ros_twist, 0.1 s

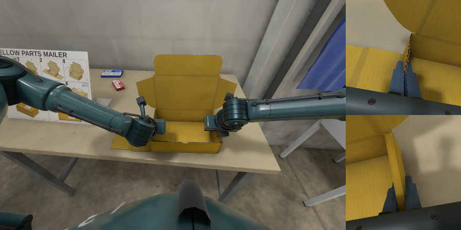R 486 -119 32, 48 3 -88, 7 -100 0, 9. L 485 124 45, 76 4 -65, 5 -100 0, 2. Base. Head 6 44. Camera 109 8 459, 72 7 -69, 10 -99 0

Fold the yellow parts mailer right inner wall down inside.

right_twist: {linear: {x: -0.001, y: 0.002, z: -0.025}, angular: {x: 0.00, y: 0.00, z: 0.00}}
right_gripper: {position: 0.004}
left_twist: {linear: {x: 0.008, y: -0.001, z: 0.014}, angular: {x: 0.01, y: -0.02, z: 0.03}}
left_gripper: {position: 0.000}
cmd_vel: {linear: {x: 0.000, y: 0.000}, angular: {z: 0.00}}
head: {pan: 0.00, tilt: 0.00}
